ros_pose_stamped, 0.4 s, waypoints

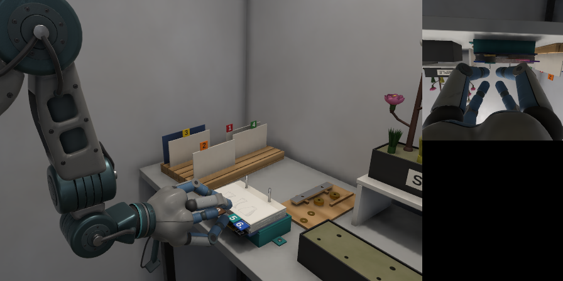R 701 -57 97, 96 -1 -27, 19 72 66, 25, tips 0 -22 157, 23 0 157, 0 22 157, -23 0 157. Base. Camera 354 -505 471, 56 75 -37, 80 -60 -2
pose: {position: {x: 0.7006, y: -0.0572, z: 0.0968}, orientation: {x: 0.299, y: 0.739, z: 0.223, w: 0.561}}
gripper: {position: 0.0252}
thumb: {thumb_x: 0.0000, thumb_y: -0.0220, thumb_z: 0.1572}
index: {index_x: 0.0225, index_y: 0.0000, index_z: 0.1573}
middle: {middle_x: 0.0000, middle_y: 0.0222, middle_z: 0.1575}
ring: {ring_x: -0.0228, ring_y: 0.0000, ring_z: 0.1574}
base: {forward: 0.0000, left: 0.0000, turn_left: 0.000}

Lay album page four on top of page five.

pose: {position: {x: 0.6910, y: 0.0129, z: 0.1268}, orientation: {x: 0.120, y: 0.854, z: 0.213, w: 0.460}}
gripper: {position: 0.0242}
thumb: {thumb_x: 0.0000, thumb_y: -0.0218, thumb_z: 0.1572}
index: {index_x: 0.0218, index_y: 0.0000, index_z: 0.1570}
middle: {middle_x: 0.0000, middle_y: 0.0217, middle_z: 0.1575}
ring: {ring_x: -0.0218, ring_y: 0.0000, ring_z: 0.1572}
base: {forward: -0.0001, left: 0.0000, turn_left: 0.000}
